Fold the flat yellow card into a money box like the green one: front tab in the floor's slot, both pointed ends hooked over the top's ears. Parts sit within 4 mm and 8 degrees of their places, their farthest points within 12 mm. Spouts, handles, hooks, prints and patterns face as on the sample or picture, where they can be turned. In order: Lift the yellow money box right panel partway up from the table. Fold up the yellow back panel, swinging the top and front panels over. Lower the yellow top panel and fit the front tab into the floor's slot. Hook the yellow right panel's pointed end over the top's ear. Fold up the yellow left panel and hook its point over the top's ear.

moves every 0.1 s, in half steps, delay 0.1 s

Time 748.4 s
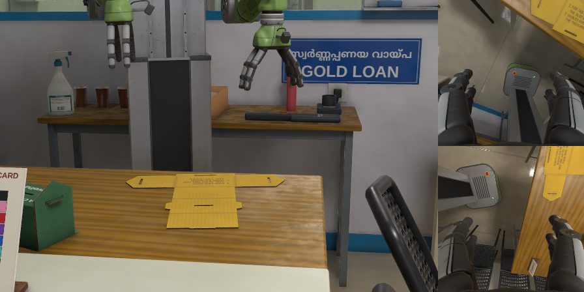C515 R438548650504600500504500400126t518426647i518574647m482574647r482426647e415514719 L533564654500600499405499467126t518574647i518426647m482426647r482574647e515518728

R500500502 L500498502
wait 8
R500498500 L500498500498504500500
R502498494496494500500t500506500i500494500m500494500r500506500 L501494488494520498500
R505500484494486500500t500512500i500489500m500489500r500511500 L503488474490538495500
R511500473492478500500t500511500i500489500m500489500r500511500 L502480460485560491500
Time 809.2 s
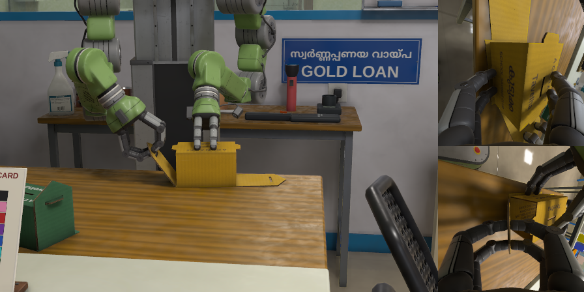C515 R462596600559581501581441500000t518490630i518504630m482504629r482490629e419579669 L491602610499579439499439421093t518576646i518466651m482466651r482576646e521577715

Ri499482488m499478481r499522482 L500510500500500500500i500502499
Ri499482489m499478481r499522483 L500494502516498499500
Ri499482489m499478481r499522483 L500476504532498498500
Ri499482489m499478481r499522483 L500480504526500499500
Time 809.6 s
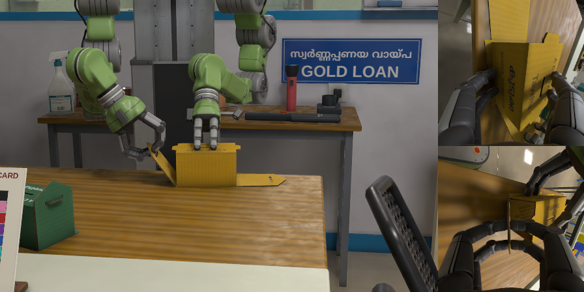C515 R462596600559581501581441500000t518490630i518504630m482504629r482490629e419579669 L491602610499579438500438421091t518575646i518468650m482470649r482576646e522577715

Ri499482489m499478481r499522483 L500492502
Ri499482489m499478481r499522483 L500498502
Ri499482489m499478481r499522483
Ri499482489m499478481r499522483 L502500504
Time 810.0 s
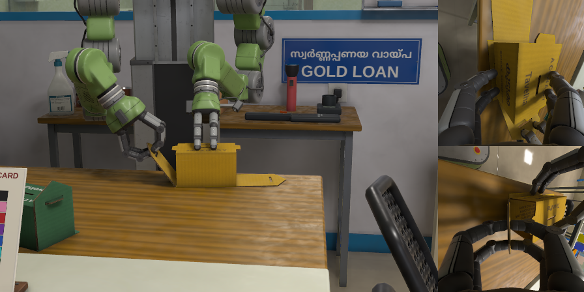C515 R462596600559581501581441500000t518490630i518504630m482504629r482490629e419579669 L491600610500585447499447415088t518572647i518469650m482471649r482573648e519575709

Ri499482489m499478481r499522483 L513498525
R502498500500500502500i499482489m499478481r499522483 L525494549502498500500
R510492501499500514500i499482489m499478481r499522483 L533490560512498499500
R518488503499500526500i499482489m499478481r499522483 L535486558524500501500e497488516
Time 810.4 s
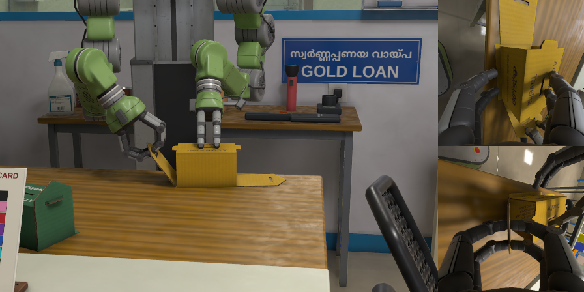C515 R462596600559581501581441500000t518490630i518504630m482504629r482490629e419579669 L493599615500585448500448415087t518571648i518469650m482471649r482571648e521574714

R524488501500502532500i499482489m499478481r499522483e529476482 L526494537522500501500
R526488499500502534500i499482489m499478481r499522483e533472482 L513506515512500499500e494500492
R526490499500500534500i499482489m499478481r499522483 L504514504
R526490501500500534500i499482489m499478481r499522483 L502516502r500496502
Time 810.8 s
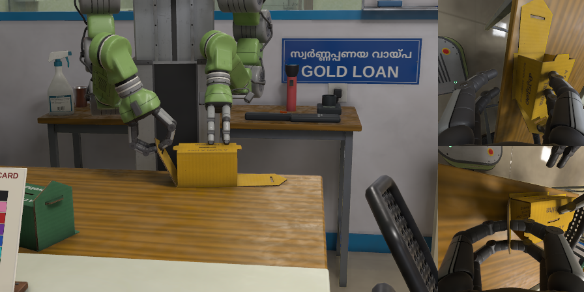C515 R466594600540592501592460500000t518490630i518504630m482504629r482490629e425574666 L498598624500591458500458409088t518573647i518469650m482471649r482573647e520573717

R526492503500500532500i499482489m499478481r499522483 Lt500496501r500494502
R526492503500500532500i499482488m499478481r499522482 L504508502t500495502r500492503
R522494501498500530500i499481488m499478481r499522482 L516490495506496498500
R520496501497500526500i499481488m499478481r499522482 L533476486506490494500
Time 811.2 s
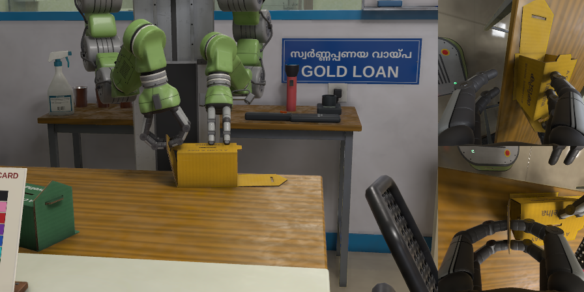C515 R471593600517598501598483500000t518491630i518504630m482504629r482490629e432564663 L499599624500590457500457410090t518574646i518469650m482471649r482575647e520573718

R516498501499500520500i499481488m499478481r499522482 L559478477503480488500t500498501r500495502
R514500501499500516500i499482488m499478481r499522482 L581488471501472484500r500501500
R508500502499500512500i499482488m499478481r499522482 L589502473499468480500r500501500
Ri499482489m499478481r499522483 L589512475499468478500
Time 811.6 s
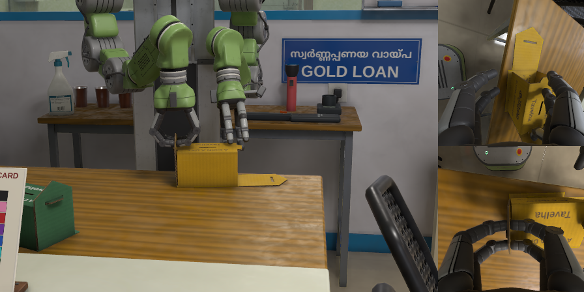C515 R474593600502600500600498500000t518491630i518504630m482505629r482490629e438559662 L511595620511591460508459409086t518570648i518469650m482471649r482569649e517572712

R492500502500500492500i499482488m499478481r499522482 L585528477499468478500
R482500503499500480500i499482488m499478481r499522482 L577540478499470480500
R476500503499500474500i499481489m499478481r499522483 L555544481497476484500
R476500503499500476500i499481489m499478481r499522483 L533540482497484488500
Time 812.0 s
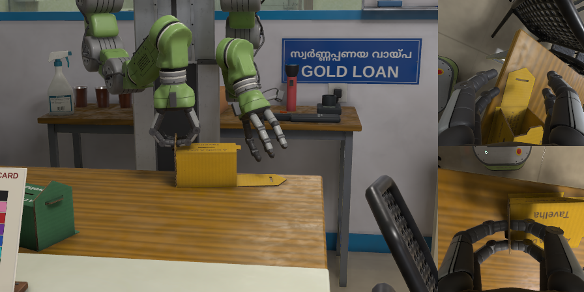C515 R474593600506600500600494500000t518491630i518504630m482505629r482490629e436560663 L530601615533588466523457412086t518570648i518469650m482471649r482569649e515575708

R484500503499500486500i499481489m499478481r499522483 L515524489
Ri499481488m499478481r499522483
Ri499481488m499478481r499522483
Ri499481488m499478481r499522483
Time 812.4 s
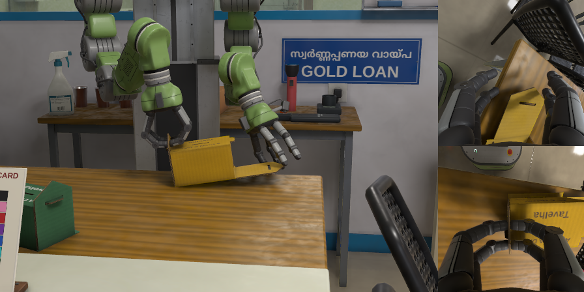C515 R471593600517599500599483500000t518491630i518504630m482505629r482490629e432564664 L534606612539586467527455415086t518570648i518469650m482470649r482569649e515577706

R500500500i499481488m499478481r499522483
Ri499481488m499478481r499522483
Ri499481488m499478481r499522483 L498500500
Ri499481488m499478481r499522483
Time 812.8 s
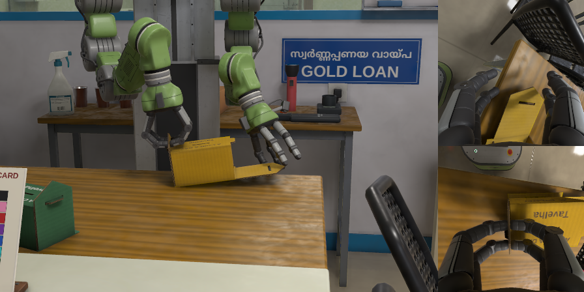C515 R471593600517599500599483500000t518491630i518504630m482505629r482490629e432564664 L535606612539586467527455415086t518570648i518469650m482470649r482569649e515577706

Ri499481488m499478481r499522483 L498500500
Ri499481488m499478481r499522483
Ri498481488m499478481r499522483
Ri498481488m499478481r499522483
Ri498481488m499478481r499522483 L497498486
Ri498481488m499478481r499522483 L496494464
R502500500500500502500i498481488m499478481r499522483 L491484454502506500500
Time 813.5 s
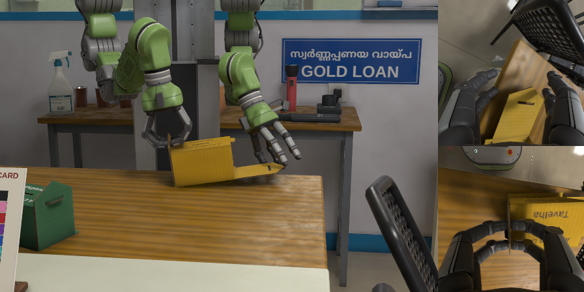C515 R471593600517599500599483500000t518491630i518504630m482505629r482490629e432564664 L535606611540586468526456414086t518570648i518469650m482465649r482569649e515577705

R510500497501500510500i498481488m499478481r499522483 L484472459504512502500
R514500497501500518500i498481488m499478481r499522483 L474456467504516506500
R514500499501500520500i498481488m499478481r499522483 L465440478505516510500
R510500503499498514500i498481487m499479481r499522483e516474499 L459442492507514514500e499488480
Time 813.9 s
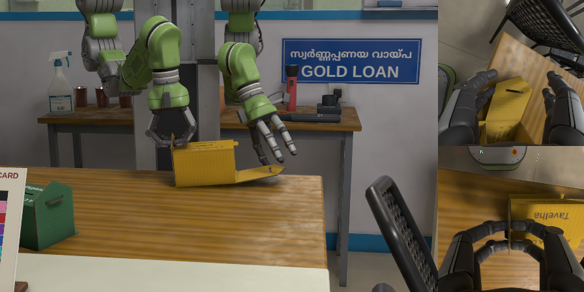C515 R473593600508600501600492499000t518491630i518505630m482504629r482489629e435561663 L531599604535588469518461410086t518570648i518469650m482464650r482569649e514575695

Ri498481487m499478481r499522483 L454450501507514518500
R500500506498500502500i498481487m499478481r499522483 L452462501507514524500
Ri498481487m499478481r499522483 L454476501506512528500
R500500500t501515488i498481487m499478481r499522483 L460486498503510526500
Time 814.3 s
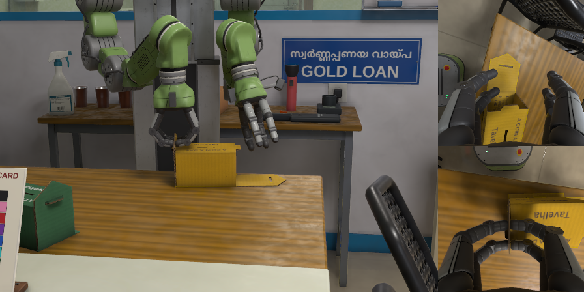C515 R474593600503600500600497500000t518491630i518504630m482504629r482490629e437558663 L521590603519594470513468406086t518571648i518469650m482471649r482569649e514570689

Ri498481487m499478481r499522483 L468492498503510518500
Ri498481487m499478481r499522483 L476496499503508512500
Ri498481487m499478481r499522483 L482498503
Ri499481488m499478481r499522483 L494498502
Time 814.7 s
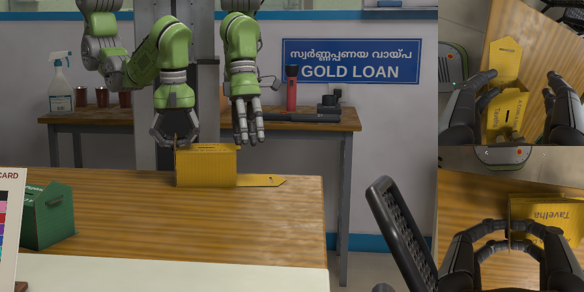C515 R474593600503600501600497500000t520490630i518504630m482504629r482489629e437558663 L515589603505596471511471405086t518571648i518469650m482471649r482569649e514567688

Ri499481488m499478481r499522483 L510498503500496496500
Ri499481487m499478481r499522483 L516500503
L510500501498498496500
hold
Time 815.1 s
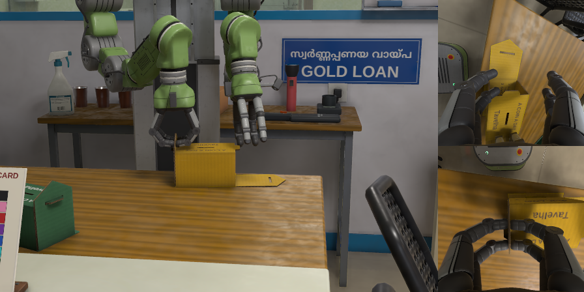C515 R474593600503600500600497500000t520490630i518505630m482504629r482489629e437558663 L516589603507596472512471405086t518571648i518469650m482472649r482569649e514567688

hold
hold
R496498492 L508504502496500498500
R493496480 L516508503490500495500
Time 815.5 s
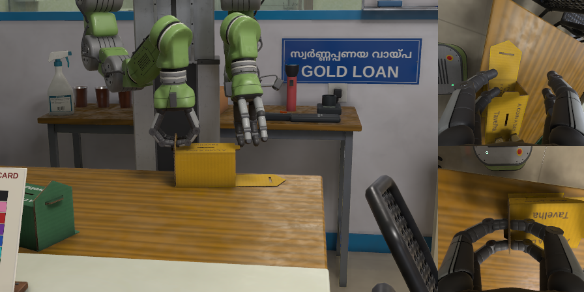C515 R474593600503600500600497500000t520490630i518505630m482504629r482489629e437558663 L517589603508595470512470405086t518571648i518469650m482472649r482569649e514567688

R490496467e501486476 L524512503483500491500
R488496459e500478472 L530514502477498487500e502530544
R485498455 L532518500475498485500
R485498455 L528518498475500485500
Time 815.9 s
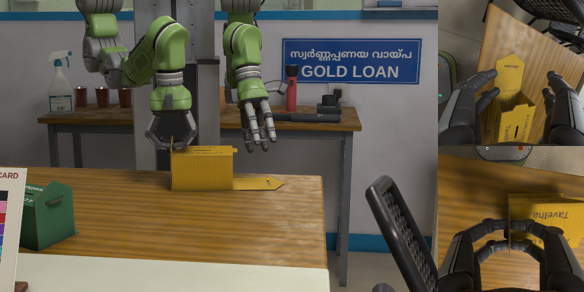C515 R472593592503600501600497500000t520490630i518504630m482504629r482489629e437555658 L523592603515590459510457410086t518571648i518469650m482472649r482569649e515573694

R486500463498500498500 L524526495477500487500
R489500475498500494500 L518532493477500487500
R487500489499500488500 L513538489475500485500
R482500499499500482500 L507538486475500485500
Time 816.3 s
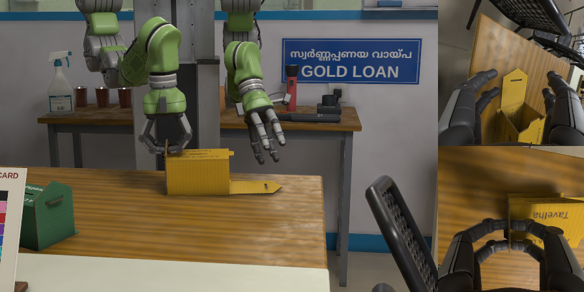C515 R470593585505600500600495500000t520490630i518505630m482504629r482489629e437554652 L528598601524580444505442419086t518571648i518469650m482472649r482569649e515578705

R480500503499500478500 L503532480483500491500
R480500503499500478500 L501524478490500495500
R486500501499500486500 L499512484
L498504494
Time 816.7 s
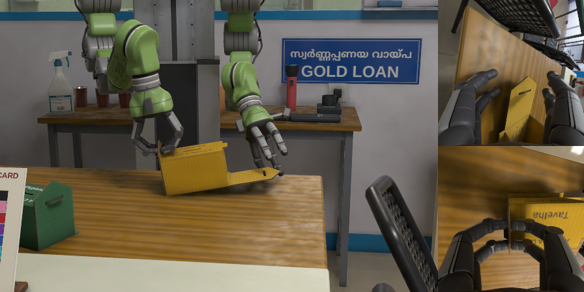C515 R466593585520598500598480500000t520490630i518505630m482504629r482489629e432558653 L529604596529572436501434425086t518571648i518469650m482472649r482569649e515581710

hold
hold
hold
hold
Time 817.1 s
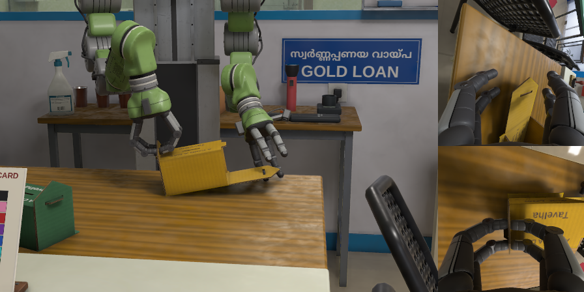C515 R466593585521598500598479500000t520490630i518504630m482504629r482489629e431558654 L529604596529571436501433426086t518571648i518469650m482472649r482569649e515582709

L497496484
L496496468498502500500
R500500502 L496494464
L496490470500502502500
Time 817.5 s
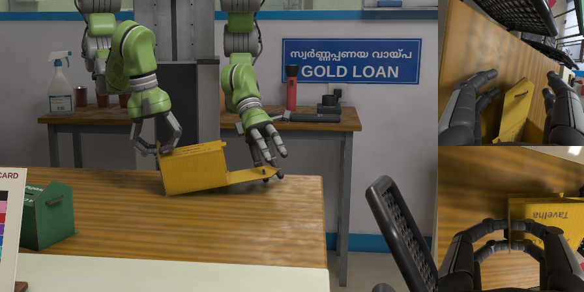C515 R466593585521598500598479500000t520490630i518505630m482504629r482489629e431559654 L529604591528571436500433426086t518571648i518469650m482472649r482569649e515582706

R504498502500500506500 L495484480
R508498502499500512500 L494482492500502500500
R512498501499500516500 L492476500502504502500
R514498503499500518500t498515488i501480486r501522483 L488466501504506504500m500501500
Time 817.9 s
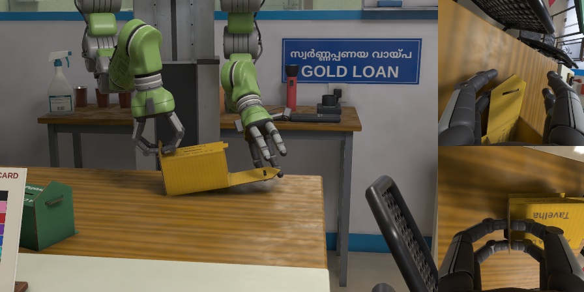C515 R467593585515599500599485500000t520490630i518505630m482504629r482489629e433557653 L528601587527572436500433426086t518571648i518469650m482471649r482569649e515582701

R516498501501500518500 L482462501506506504500m500502499
R514500501501500516500 L478464499508506506500
R508500502501500510500 L484476501
hold
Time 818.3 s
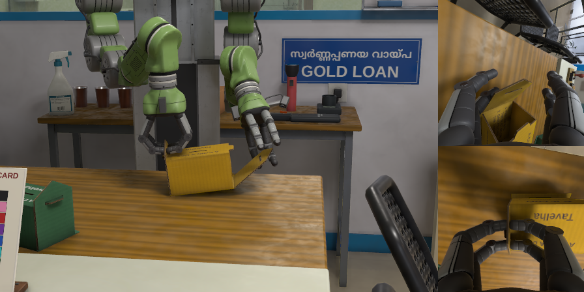C515 R470593585503600501600497500000t519490630i518505630m482504628r482489629e437554652 L524594587522575438499437423086t518571648i518469650m482471648r482569649e515580696

R498500504
hold
L498496500
L490490499504502504500
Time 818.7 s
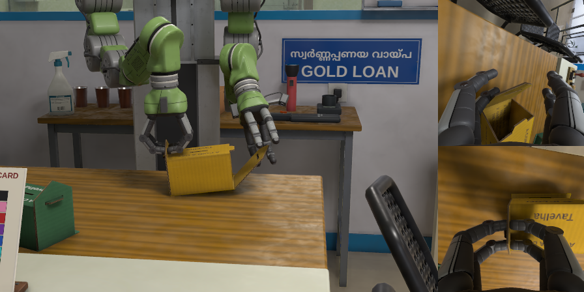C515 R470593585503600501600497499000t519491630i518504630m482504628r482489629e438553652 L524593587521576438499437422086t518571648i518469650m482471648r482569649e514579696

L480480497506504508500
L472476500509504512500
L464476502511506513500
L462480504511506515500
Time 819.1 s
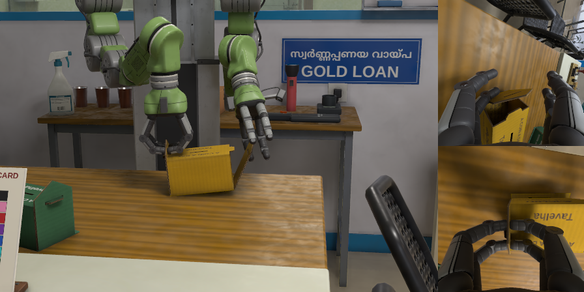C515 R470593585503600501600497499000t518491630i518504630m482504628r482489629e438553652 L519590587515580441500441419086t518571648i518469650m482471648r482569649e514578692

L464484502509506516500
L468490502509506514500
L472494502507504512500
L480498503
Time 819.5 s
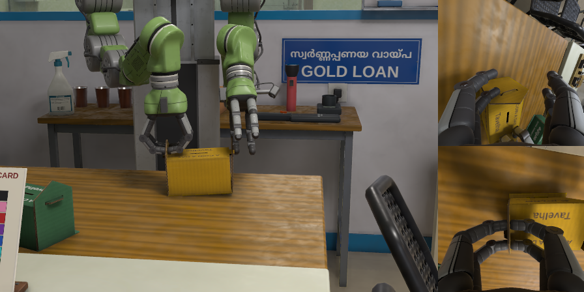C515 R470593585503600501600497500000t518491630i518504630m482504629r482490629e438553652 L512587587504584446502446416086t518571648i518469650m482472648r482569649e514574687

L486498503
L488498503500500502500
R502500504498500500500 L492498500
L504500502498498500500
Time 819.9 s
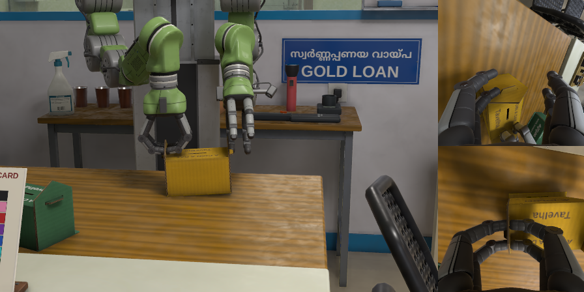C515 R470593585502600501600498500000t518490630i518504630m482504628r482489629e438553651 L510588587503585447503447415086t518571648i518469650m482472648r482569649e514574686

L514500501498498496500
L514500501
hold
hold
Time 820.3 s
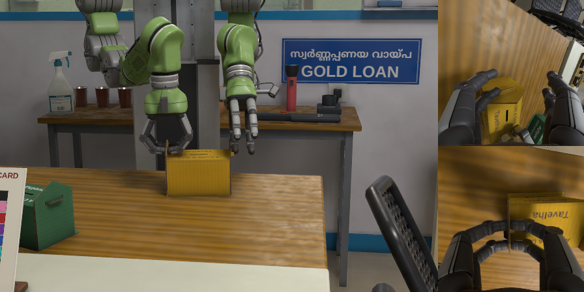C515 R470593585502600500600498500000t518490629i518504630m482504629r482489629e438553652 L512588587504584447502446416086t518571648i518469650m482473648r482569649e514574687

hold
Rt500508495i501489493m501488491r501512492 L508496502
Rt500499500i500499500m500499500r500501500 L516492501
Ri500501500m500501500r500499500 L524488499
Rt500498500i500502500m500502500r500498500 L528486496
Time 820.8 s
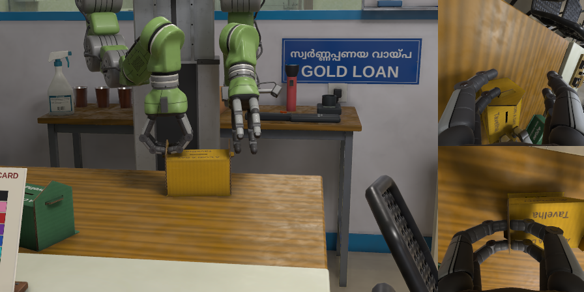C515 R470593585502600500600498500000t518490630i518504630m482504629r482489629e438553652 L514587587504584447502446416086t518571648i518469650m482473648r482569649e514574687

Rt500498500i500502500m500502500r500498500 L528482494
Rt500497500i500503500m500503500r500497500 L526476495
Rt500492500i500513500m500511501r500491501 L524472495
Rt500491500i500515500m500514501r500489501 L524472493
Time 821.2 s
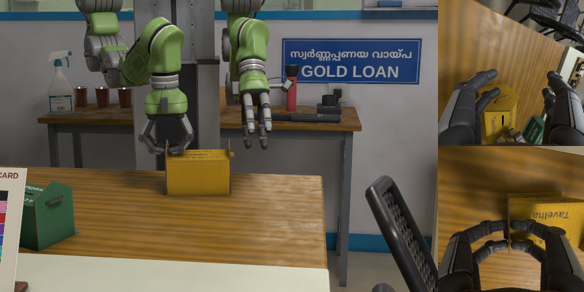C515 R470593585502600500600498500004t518487630i518507630m482507629r482487629e438554652 L520584586504585447502447415086t518571648i518469650m482473648r482569649e515572684

Rt500493501m500512501r500492501 L522472493
Rt500497501m500507501r500498501 L520472493
L518476495
R498494500r500501500 L514482497
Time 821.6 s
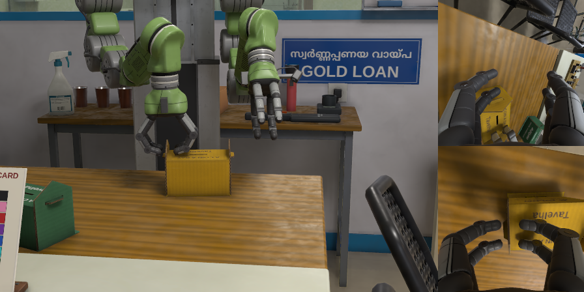C515 R470593585502600500600498500027t518478631i518521630m482520630r482477630e438554652 L525578584504585447502447415086t518571648i518469650m482473648r482569649e517570680

R498474502m500501500e502474496 L506490500e502498494
R496454502498500500500 Le500504492
R482440505486500501500
R466436506472500502500
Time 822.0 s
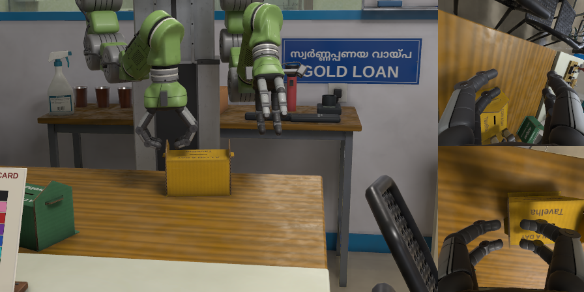C515 R470588585502600499600498500028t518478631i518522630m482522630r482479630e438549652 L527576583504584447502446416086t518571648i518469650m482473648r482569649e517569678

R456446506462500500500e473520558 Le500502498
R452464509460500500500
R456478506464500502500
R468486504474500501500
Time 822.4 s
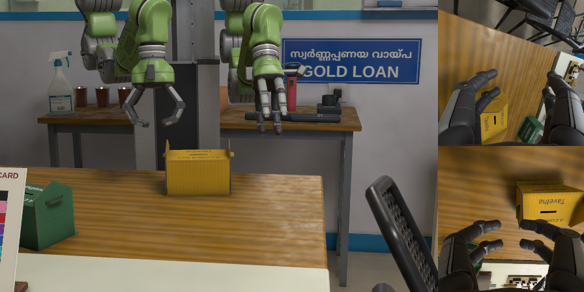C515 R462577585503597475600497501028t518478631i518522630m482522630r482479630e433553663 L527576583504584447502446416086t518571648i518469650m482473648r482569649e517569678

R484494503486500501500
hold
hold
hold
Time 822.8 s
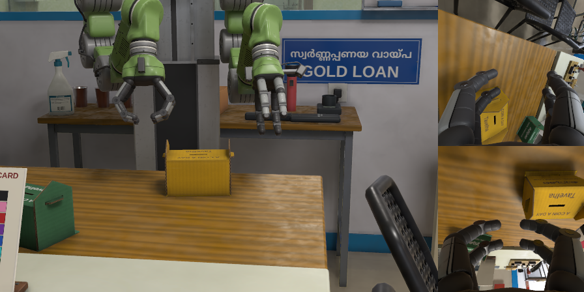C515 R458575585503593463600498501028t518478631i518522630m482522630r482479630e430558668 L527576583504584447502447416086t518571648i518469650m482473648r482569649e517569678

R498498502
hold
hold
R496498502 L500496502
hold
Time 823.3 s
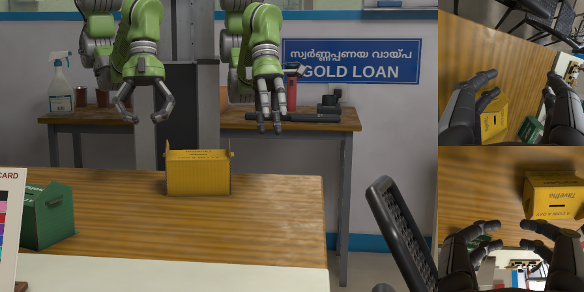C515 R458575585502593463600498501028t518478631i518522630m482522630r482479630e430558668 L527576583504584447502447416086t518571648i518469650m482473648r482569649e517569678

hold
hold
hold
hold
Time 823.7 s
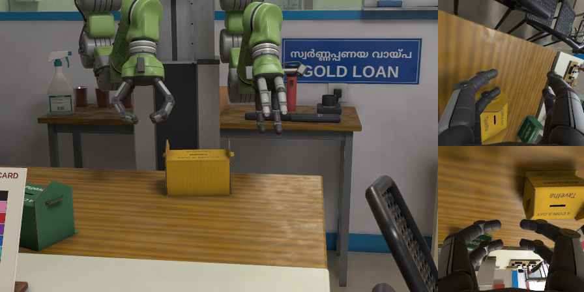C515 R457575585502593463600498501028t518478631i518522630m482522630r482479630e430558668 L527575583504584447502446416086t518571648i518469650m482473648r482569649e517569678

hold
hold
hold
hold
